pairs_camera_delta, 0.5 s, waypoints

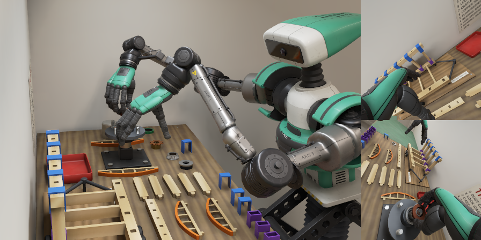R -181 -37 1721, -3 96 28, -31 26 -91, 35, tips 14 23 124, 22 73 126, 3 73 125, -12 66 122, -28 68 109. L -90 41 1315, -2 95 31, 97 -6 25, 96, tips 15 12 123, 21 -106 124, 4 -106 125, -13 -107 122, -28 -104 102. Base. Camera 1541, 2 -95 -31

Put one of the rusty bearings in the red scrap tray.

R: position x=+0 y=-5 z=-1 grip=-15 thumb thumb_x=+4 thumb_y=+30 thumb_z=-10 index index_x=-1 index_y=-20 index_z=-5 middle middle_x=+2 middle_y=-13 middle_z=-4 ring ring_x=+0 ring_y=+0 ring_z=+0 little little_x=+0 little_y=+0 little_z=+0 | L: position x=+0 y=+0 z=+0 | base forward=+0 left=+0 turn_left=+0.0
